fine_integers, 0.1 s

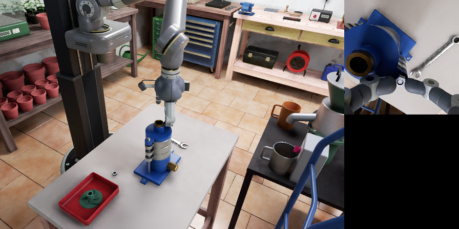R 595 -295 184, 0 0 -100, -50 87 0, 11, tips 0 -20 158, 30 115 165, 0 14 159, -30 114 166. Camera 889 -948 713, -32 75 -58, 90 42 5
59484,-29500,18440,-8151,30338,-76,1099,0,-1979,15776,3034,11495,16451,0,1450,15938,-3034,11430,16584

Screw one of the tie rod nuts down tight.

59395,-29545,18380,-14511,27861,64,1653,0,-2232,15788,3034,11580,16387,0,1695,15952,-3034,11546,16507
